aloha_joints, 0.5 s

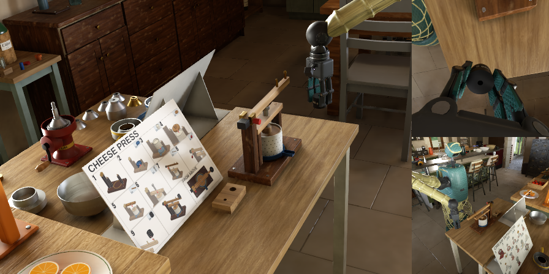R joints 144 49 23 112 116 62 -34, 670 -380 885, 0 1 -100, 94 -35 -1, 45. Torso joints 516. Camera -75 1129 1681, 57 -67 -48, -79 -60 -11
[2.520, 0.859, 0.400, 1.948, 2.032, 1.077, -0.593, 0.40, 0.516]

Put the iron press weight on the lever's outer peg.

[2.574, 0.778, 0.508, 1.836, 2.177, 1.226, -0.691, 0.31, 0.515]
